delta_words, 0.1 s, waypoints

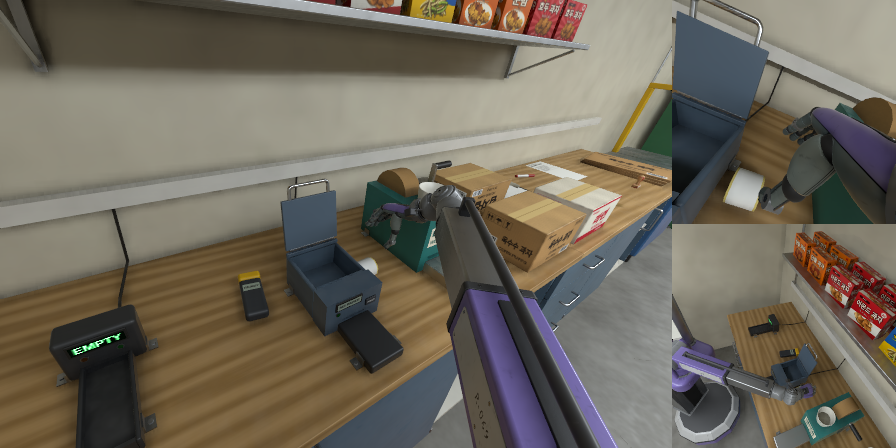R 161 478 742, -36 93 1, -46 -19 87, 82, tips 15 -1 122, 21 96 121, 4 96 123, -12 97 120, -28 96 101. Camera 632, 4 52 85, 100 -8 0

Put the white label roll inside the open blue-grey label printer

R left 11 down 36 near 1 tipnear 10 ccw 10 tipright 2 open 1t500500500m500501500l500500499
